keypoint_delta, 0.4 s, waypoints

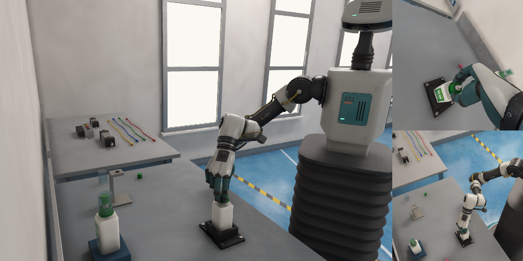R 94 418 750, 0 100 -1, -38 0 -93, 24, tips 14 27 124, 24 64 125, 7 68 126, -10 40 60, -21 39 54. Base. Camera 1375, 1 28 96, 100 -2 0

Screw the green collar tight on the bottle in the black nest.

R499500499509499476493500525t503520494i498489497m499487495r500501497l500501498 B500500500
